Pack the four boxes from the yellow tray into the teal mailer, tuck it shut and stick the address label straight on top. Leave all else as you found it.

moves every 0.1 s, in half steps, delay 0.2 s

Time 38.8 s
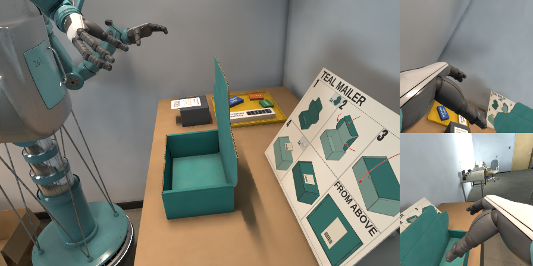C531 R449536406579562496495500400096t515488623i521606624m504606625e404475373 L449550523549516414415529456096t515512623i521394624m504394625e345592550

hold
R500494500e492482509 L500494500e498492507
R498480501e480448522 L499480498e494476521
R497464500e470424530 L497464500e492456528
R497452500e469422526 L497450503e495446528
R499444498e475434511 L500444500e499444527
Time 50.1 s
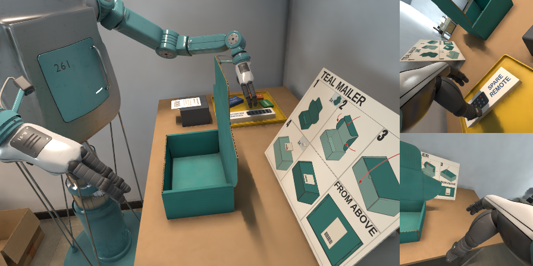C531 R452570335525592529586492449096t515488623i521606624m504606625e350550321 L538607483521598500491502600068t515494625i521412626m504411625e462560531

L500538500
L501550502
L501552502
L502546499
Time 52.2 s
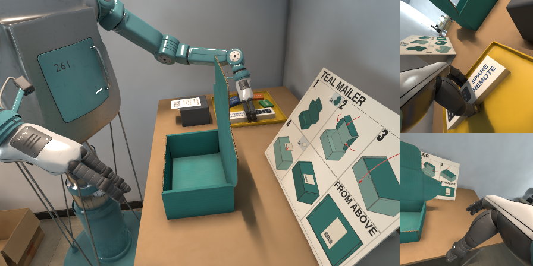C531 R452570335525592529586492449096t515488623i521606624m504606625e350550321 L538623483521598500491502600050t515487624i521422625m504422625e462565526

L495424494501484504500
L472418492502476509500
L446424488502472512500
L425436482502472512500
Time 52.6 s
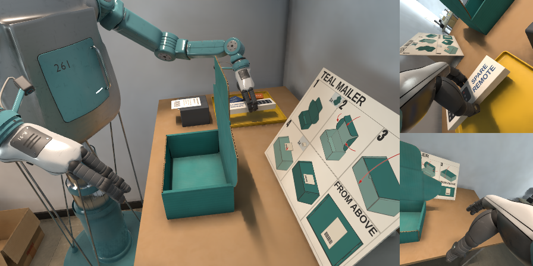C531 R452570335525592529586492449096t515488623i521606624m504606625e350550321 L537610482519598502482501598049t515487624i521423626m504423626e461563530

L414448478502472512500
L409458472502474512500
L408462468502476512500
L408468459502478512500
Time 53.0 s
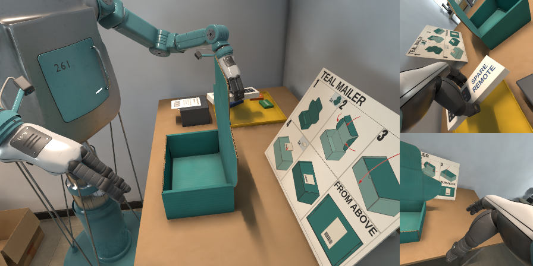C531 R452570335525592529586492450096t515488623i521606624m504606625e350550321 L520598479510599508462497592049t515487625i521423626m504423626e454561541

L409472454502478509500
L412478446501478507500
L417482439501478504500
L425486430501476502500e507546440
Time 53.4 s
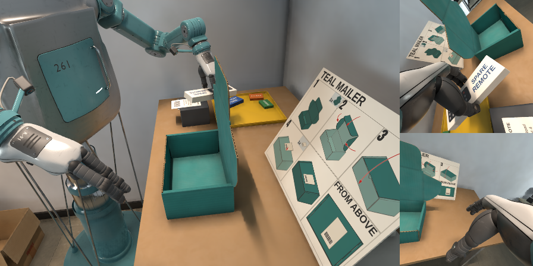C531 R452570335525592529586492449096t515488623i521606624m504606625e350550321 L500591470502599511447492585049t515487625i521423626m504423626e450562544

L432490422501474502500e511552417
L444494411502474499500e514550399
L457498405502474496500
L470504400500472494500
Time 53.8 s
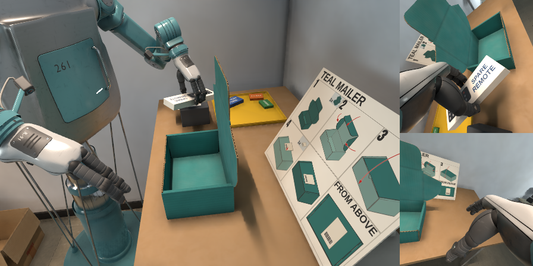C531 R452570335525592529586492449096t515488623i521606624m504606625e350550321 L484589455499599512433491573049t515487625i521423626m504423626e450571532

L482508398501470492500
L496512396499470490500
L507514397501468489500
L515516403501468489500
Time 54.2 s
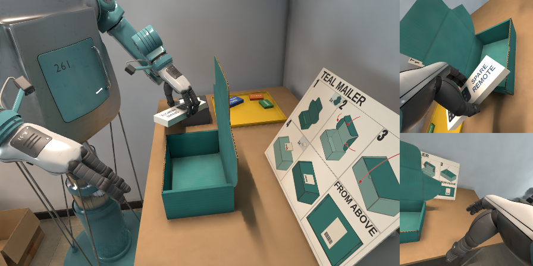C531 R452570335525592528586492449096t515488623i521606624m504606625e350550321 L479590433502599513418494557049t515487625i521423626m504423626e453578506

L522518411499468490500
L527518420501466492500
L528516427502466493500e504472418
L525516437502466496500e515462427
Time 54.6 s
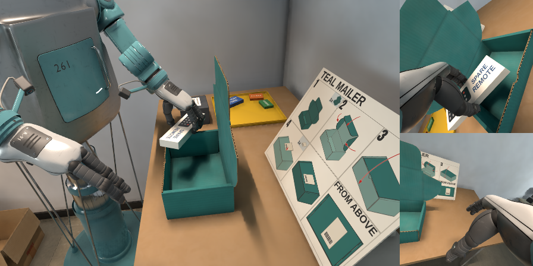C531 R452570335525592528586492449096t515488623i521606624m504606625e350550321 L482594413506599514406500535049t515487625i521423626m504423626e451578483

L525516445502466496500t499483498e513458434
L519512458503466497500e508458438
L514510467503468500500e505460444
L508506478501476502500e503468461
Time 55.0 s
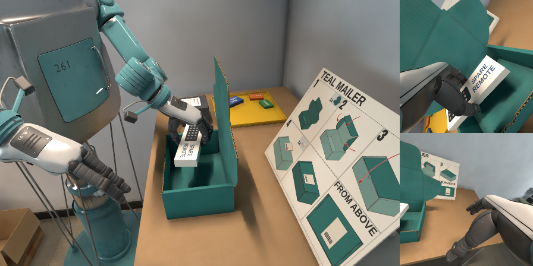C531 R452570335525592528586492449096t515488623i521606624m504606625e350550321 L487597400505598518401503510049t515487625i521423626m504423626e453570466

L503502487501484502500e502478475
Le501488489
L502500499500498500500
hold
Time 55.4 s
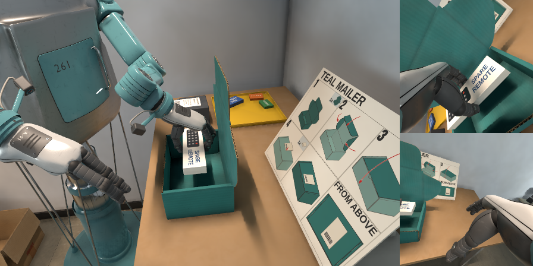C531 R452570335525592528586492449096t515488623i521606624m504606625e350550321 L488598396501598521400502493049t514487624i521423626m504423626e453563456

L500500500
L500502500
L498510501
L498522501e504502505
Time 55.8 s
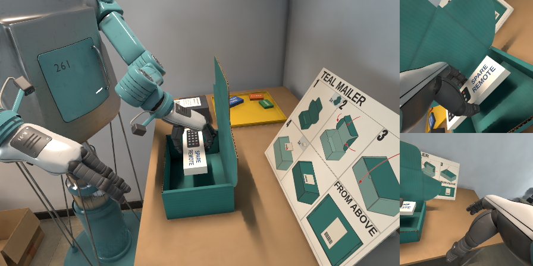C531 R452570335525592529586492449096t515488623i521606624m504606625e350550321 L488598396501598521400502493049t514487624i521423626m504423626e453563456

L500542500e511498507
L501558502t502483498i500510498m500507498e512498508
L500568503e508498506
L500568503e506496500
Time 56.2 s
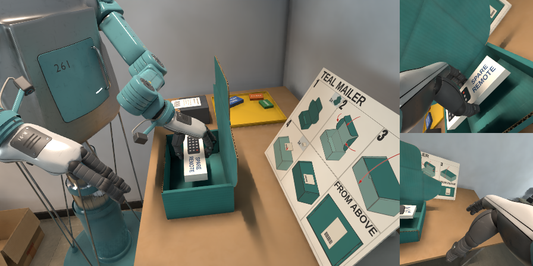C531 R452570335525592529586492449096t515488623i521606624m504606625e350550321 L488605396501598521400502493049t514487624i521423626m504423626e454563457

L500560500e503496497
L500550500e502496496
L500534500e500496494
L500522500e500496497
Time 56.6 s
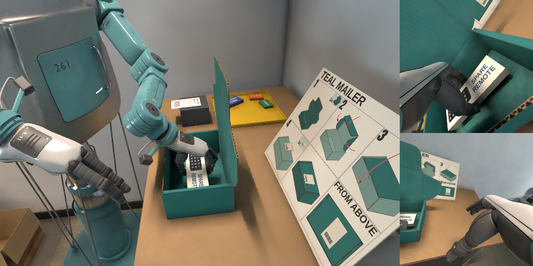C531 R452570335525592528586492449096t515488623i521606624m504606625e350550321 L488617396501598521400503493049t515488625i521423625m504423625e455562457

hold
L500502500
hold
hold
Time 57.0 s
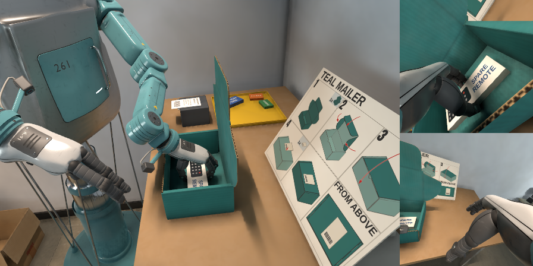C531 R452570335525592529586492449096t515488623i521606624m504606625e350550321 L488623396501598521400502493049t515488625i521423625m504423625e455561456

Lt500491499i500505499m500503499
Lt501500500i500501500m500501500
Lt500501500i500499500m500499500e506494498
Lt500501500i500498500m500498500
Lt500501500i500498500m500497500
L500498500t500502500i500497500m500497500
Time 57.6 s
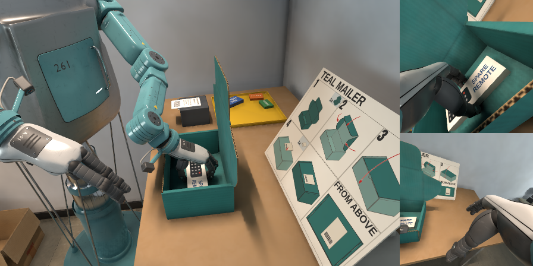C531 R452570335525592529586492449096t515488623i521606624m504606625e350550321 L488623396501598521400503493053t515490625i521422625m504422625e456561456

L499486498500502500500t500508500i500491500m500491500e511492501
L500472497498504501500i500490500m500490500e524482506
L497450497495512504500t500504500e544472521
L490432501492522506500e559464539
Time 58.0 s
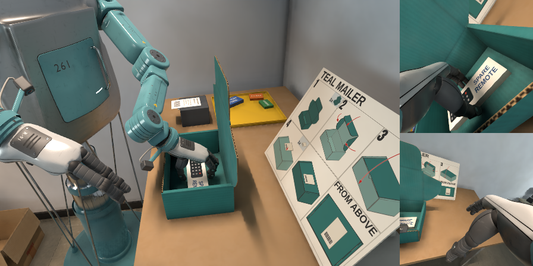C531 R452570335525592529586492449096t515488623i521606624m504606625e350550321 L488621396501598520400502494063t515494625i521416625m504416625e457560457

L484428516491528511500e563470559
L480434535490530513500e557482577
L476438559490532516500e551488595
L477442575491532518500
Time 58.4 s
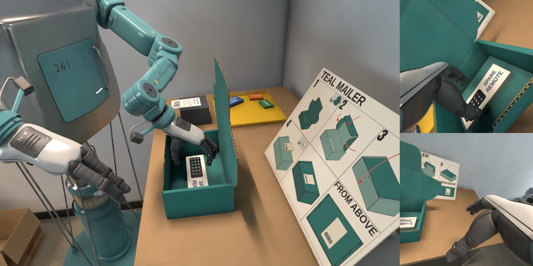C531 R452570335526592529586492450096t515488623i521606624m504606625e350550321 L486607398499599514401497511071t515496625i521411625m504410625e468554464

L478448589491528518500
L479454596491526518500
L483458601493524519500
L488464604493520519500e506474628
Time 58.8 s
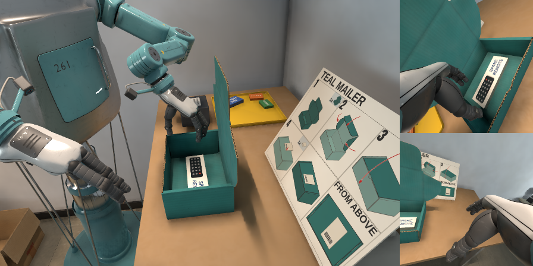C531 R452570335526592529586492450096t515488623i521606624m504606625e350550321 L481596411491599509405489531071t515496625i521410625m504410625e478552487

L495468609493518519500
L502472608491518518500e474474640
L512480607489516517500
L523488608487514519500
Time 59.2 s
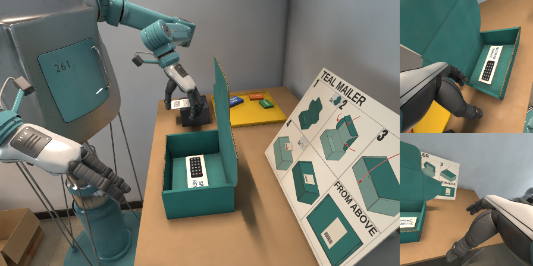C531 R452570335526592529586492450096t515488623i521606624m504606625e350550321 L478588436478598504415479548071t515496625i521410625m504410625e479547515

L541498604483514517500
L556508594479514515500
L573518580478510511500
L585528570477508504500
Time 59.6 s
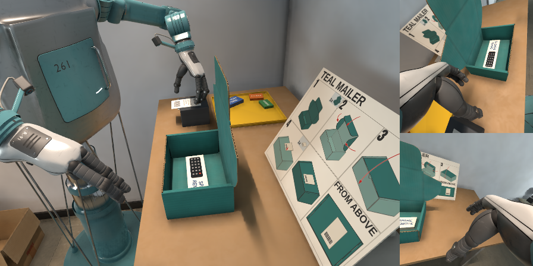C531 R452570335526592529586492450096t515488623i521606624m504606625e350550321 L484586458466594497424475560071t515496625i521410625m504410625e468538544

L585538564477510498500
L584540563479510494500
L578540568484508493500
L570540574487510490500
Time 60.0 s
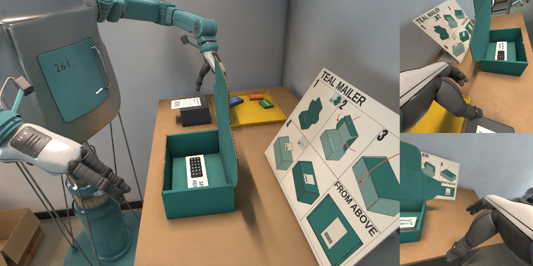C531 R452570335526592529586492449096t515488623i521606624m504606625e350550321 L502592473463592483429484569071t515496625i521410625m504410625e459533554

L558538582491510486500
L548534591494510484500
L537530597497510484500
L531526599498510486500
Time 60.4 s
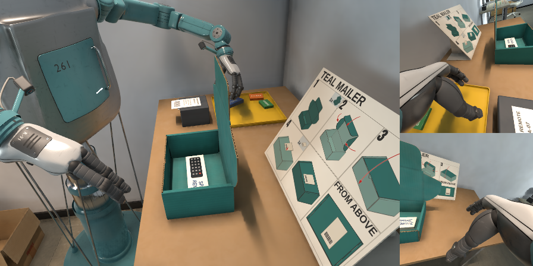C531 R452570335525592529586492449096t515488623i521606624m504606625e350550321 L516600489469592477433496574071t515496625i521410625m504410625e458536554

L523522593501508489500
L516516584502508490500
L510512565504506492500
L506506542e501494502
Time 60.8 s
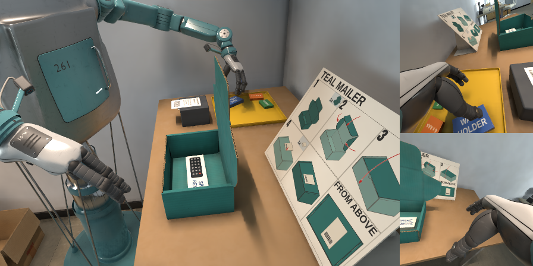C531 R452570335526592529586492449096t515488623i521606624m504606625e350550321 L523605509476594477438503578071t515496625i521410625m504410625e456538555

L501504520503502497500
L501500507
hold
hold
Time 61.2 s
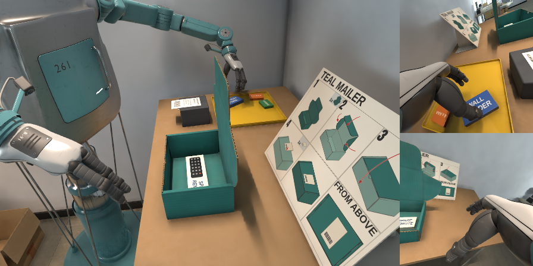C531 R452570335525592529586492449096t515488623i521606624m504606625e350550321 L524607517479596479440504580071t515496625i521410625m504410625e456538555

L502510499
L501522502
L503540503
L503550503
L501552502
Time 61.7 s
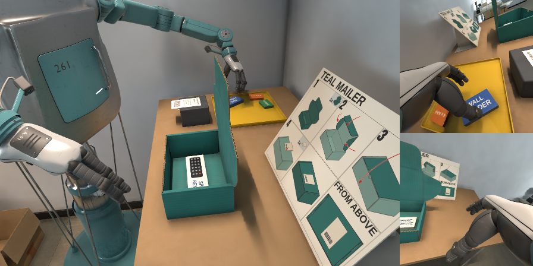C531 R452570335525592529586492449096t515488623i521606624m504606625e350550321 L524608517479596480440504580071t515496625i521410625m504410625e456539554

L500548503
L498538501
L500526500
L500512500
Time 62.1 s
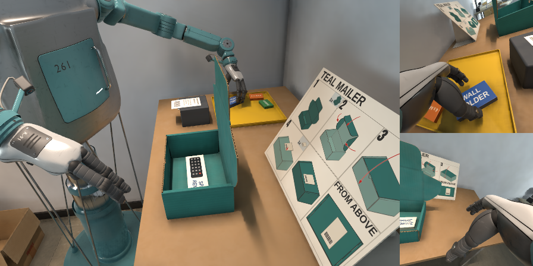C531 R452570335525592529586492449096t515488623i521606624m504606625e350550321 L525619518479596479440504580071t515496625i521410625m504410625e458546549

L500504500
hold
hold
Lt500498500i500503500m500503500
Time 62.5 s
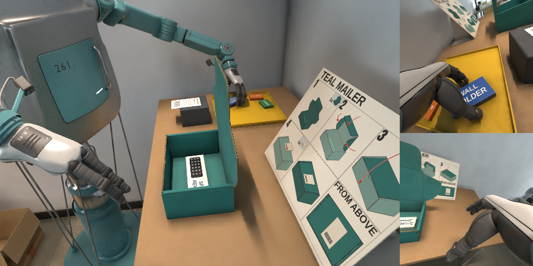C531 R452570335526592529586492449096t515488623i521606624m504606625e350550321 L524623518479596479440504580071t515496625i521410625m504410625e459548547

Lt500493500i500509500m500508500
Lt500489500i500512500m500512500
Lt500489500i500512500m500512500
Lt500490500i500512500m500512500
Lt500502500i500501500
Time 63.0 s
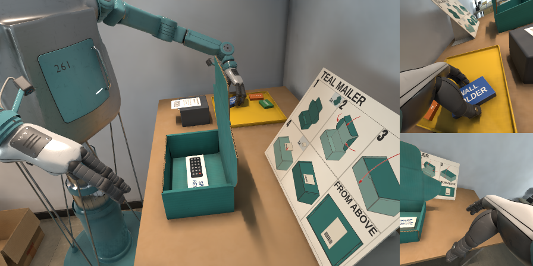C531 R452570335525592529586492449096t515488623i521606624m504606625e350550321 L524623518479596479440504580055t515489625i521420625m504418625e459548547

L500502500t500495499i500503499m500499499
Lt501487498i500505499m500499499
L500500500t501481498i500508499m500500499
L502488499t501484498i500509499m500503500
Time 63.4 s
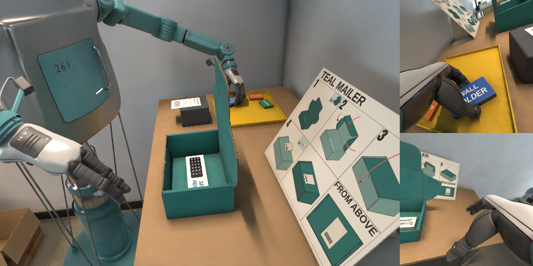C531 R452570335525592529586492449096t515488623i521606624m504606625e350550321 L524623518479596480440504580052t515489625i521423625m504422625e459548547

L502474496500498500500t501484498i499512498m500507499
L504450483500494503500i499513498
L503434466501492507500
L498434442505488512500t501484498m500506499
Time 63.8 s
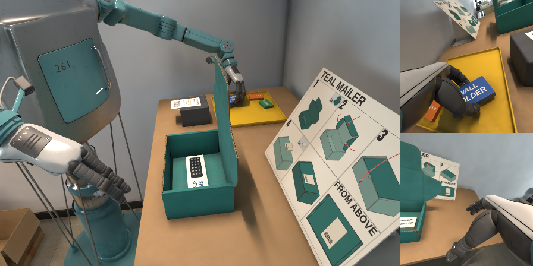C531 R452570335525592529586492449096t515488623i521606624m504606625e350550321 L525619517479596480439504579049t515486624i521422625m504421625e458546549

L487446419506484516500
L477460407508480519500e506468508
L465470406510480521500
L455474410510478521500
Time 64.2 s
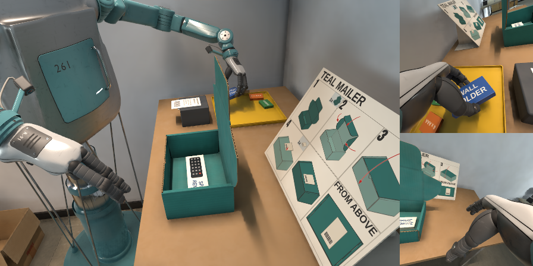C531 R452570335525592529586492449096t515488623i521606624m504606625e350550321 L524607506473594481433496574049t515487624i521423625m504422625e458539554

L448478413510478521500
L440478417511478519500
L433480420513478518500
L428478427513476515500
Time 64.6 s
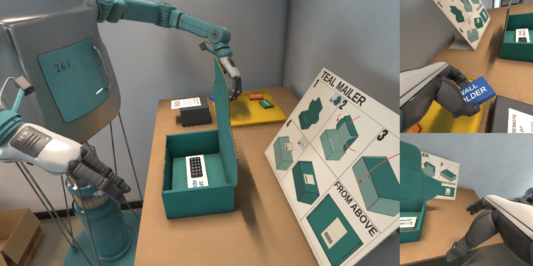C531 R452570335525592528586492449096t515488623i521606624m504606625e350550321 L512601485461591484423478560049t515487624i521423625m504422625e460535553

L425478430513476510500
L424476431512476505500
L424476431511474501500
L427476426510472497500
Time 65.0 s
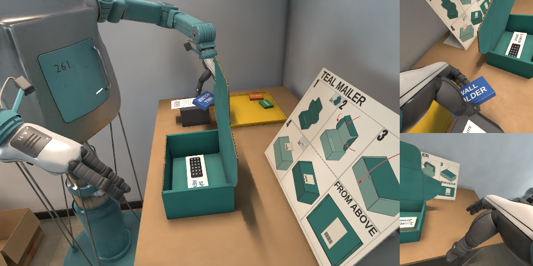C531 R452570335525592529586492449096t515488623i521606624m504606625e350550321 L496596469456589486417466544049t515487624i521423625m504422625e462535551

L436478418508472491500e540534432
L452484409506474485500e546542412
L467488402503476482500
L482494398500478479500
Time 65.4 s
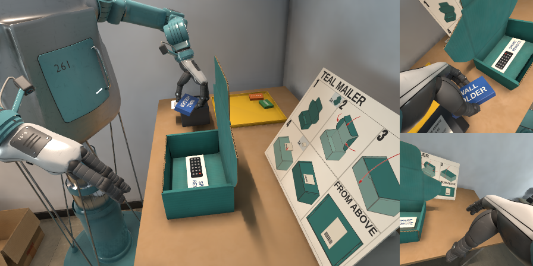C531 R452570335525592528586492449096t515488623i521606624m504606625e350550321 L482592452464592484408468524049t515487624i521423625m504422625e468541542

L493500396499480480500
L505506397497482481500
L510510397496484483500e508522386
L516512398496486483500e504514392
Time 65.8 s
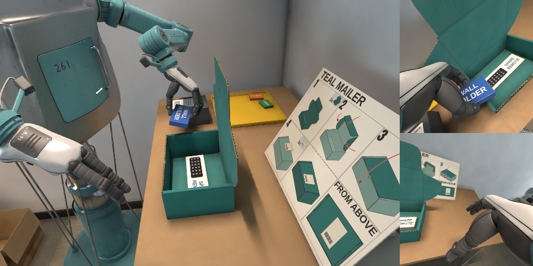C531 R452570335525592528586492449096t515488623i521606624m504606625e350550321 L479591430480596480402482509049t515487624i521423625m504422625e476552517

L520514400494488484500e495510397
L523516400494490484500e487508404
L524516401493490485500e482504408
L523518413495492488500e481500419
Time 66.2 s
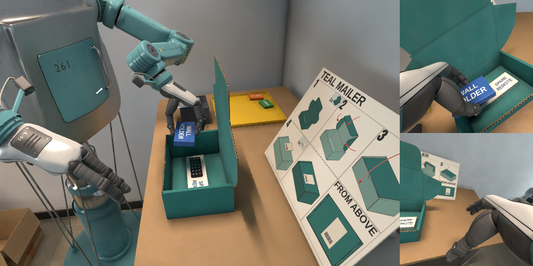C531 R452570335525592528586492449096t515488623i521606624m504606625e350550321 L483594408495597475400494499049t515487624i521423625m504422625e476555494

L521516425495494491500e482498432
L518512443496494493500
L513510463498496494500
L507506481
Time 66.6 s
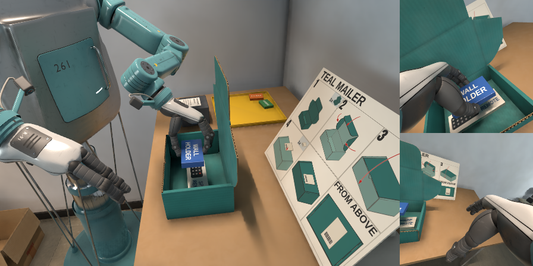C531 R452570335525592528586492449096t515488623i521606624m504606625e350550321 L488597390504596472400502493049t515487624i521423625m504422625e472555475

L503502495
hold
hold
L500514500
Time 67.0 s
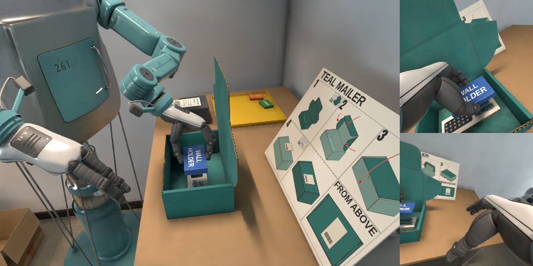C531 R452570335525592529586492449096t515488623i521606624m504606625e350550321 L489598386506596472400504491049t515487624i521423625m504422625e470555470

L500528500
L498550501
L498566501
L498568501e484520500
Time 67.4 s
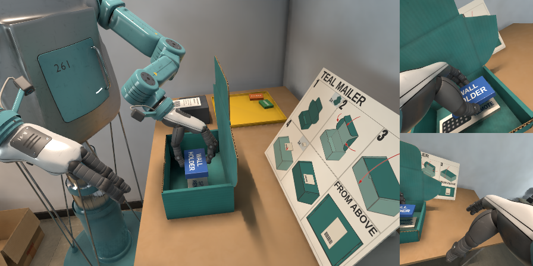C531 R452570335525592529586492449096t515488623i521606624m504606625e350550321 L489602386506596471400504491049t515487624i521423625m504422625e469556471

L500558500e487514500
L501544502
L500528500
L498514501
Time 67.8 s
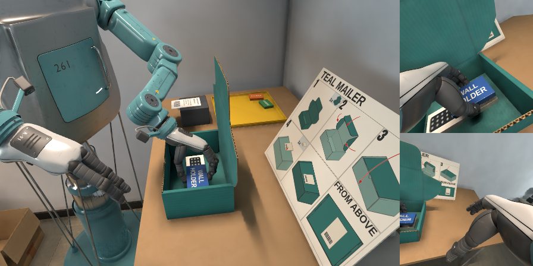C531 R452570335525592529586492449096t515488623i521606624m504606625e350550321 L489615386506596472400504491049t515487624i521423625m504422625e466561471

hold
hold
hold
Lt500492499i500506499m500503499
L500498500t500499500i500501500m500501500
